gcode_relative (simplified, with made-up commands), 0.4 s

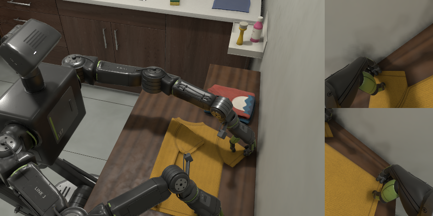R 652 -149 20, 1 1 -100, 100 0 1, 30, tips 15 24 124, 21 69 125, 4 70 126, -13 70 121, -28 72 109. L 741 148 17, -1 0 -100, -100 0 1, 29, tips 15 -24 124, 21 -69 125, 4 -69 126, -13 -70 122, -27 -72 109. Base. Camera 624 -614 933, -18 70 -70, 97 26 1

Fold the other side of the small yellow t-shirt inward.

T1 G91 G1 X-0.3 Y-0.4 Z-4.1
T2 G91 G1 X-0.5 Y-0.4 Z-3.8 A0.0 B0.0 C0.0 S30.4
T2 M100 (middle) 0.0 -1.0 -1.1
